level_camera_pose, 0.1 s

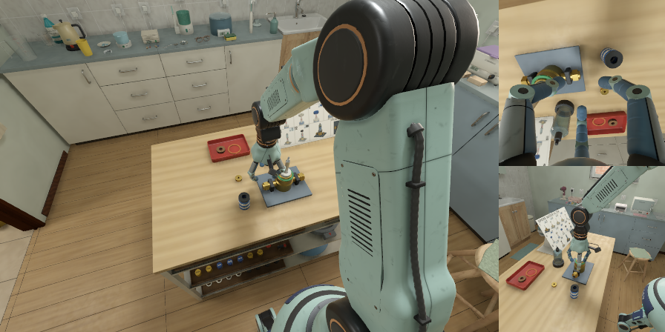R 52 583 449, 1 100 0, -93 1 36, 59, tips 0 -37 146, 32 19 147, -33 19 147. Base. Camera 1553, 0 77 63, 100 0 0
R513646362501600500407501536059t500500500i500500500m500500500 B500500500

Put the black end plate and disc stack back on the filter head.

R503653356500600500403500526059t500499499m500500499
